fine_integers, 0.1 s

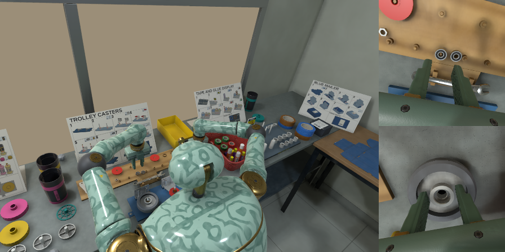R 558 -335 32, 1 0 -100, -1 -100 0, 40. L 588 12 81, -1 1 -100, -1 -100 -1, 31. Base. Camera -184 315 926, 64 -50 -58, -55 -83 10
55800,-33479,3230,31406,-201,118,3962,58825,1176,8134,-31357,154,181,3064,0,0,0

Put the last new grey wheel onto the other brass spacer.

55861,-33492,3259,31408,-201,107,0,58823,1179,8129,-31357,154,181,3064,4,-16,-2
